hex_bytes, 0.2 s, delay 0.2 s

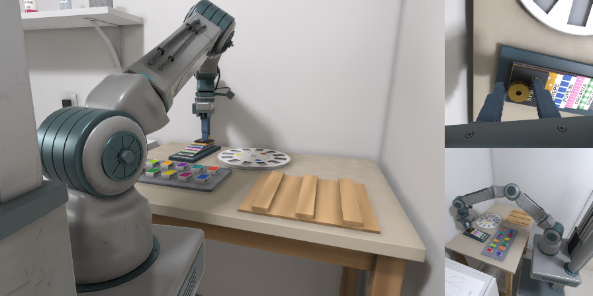R -55 202 1030, 1 100 0, -11 0 -99, 36. Base. Camera 255, 0 23 97, 100 -1 0

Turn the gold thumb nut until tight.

7F87F98017FD80A2F2AB4800800800
